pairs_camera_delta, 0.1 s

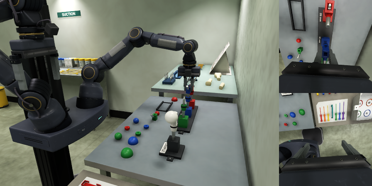R -295 -38 585, 4 95 31, -39 30 -87, 110. L 266 -24 1057, 4 95 32, 92 8 -38, 21. Base. Camera 1294, -4 -95 -31

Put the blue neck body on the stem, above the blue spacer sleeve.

R: position x=+0 y=+0 z=+0 | L: position x=+1 y=+15 z=+5 rotation rx=+0.0 ry=+0.0 rz=+0.0 grip=-21
